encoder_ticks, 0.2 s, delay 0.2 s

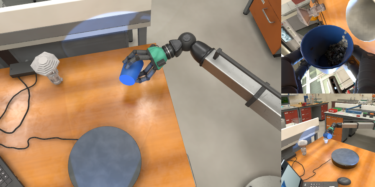R joints 11 203 194 75 -69 120, 1039 28 124, 52 81 -25, -46 3 -89, 60, tips 18 -39 146, 18 37 147, -18 37 146, -18 -38 146. Torso joints 609. Camera 738 399 946, 24 -34 -91, -83 -56 -1
2177,203,194,2898,1260,3408,60,18,-39,146,18,37,147,-18,37,146,-18,-38,146,609

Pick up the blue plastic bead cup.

2181,206,197,2905,1239,3452,45,18,-28,144,18,15,142,-18,16,142,-18,-18,142,610
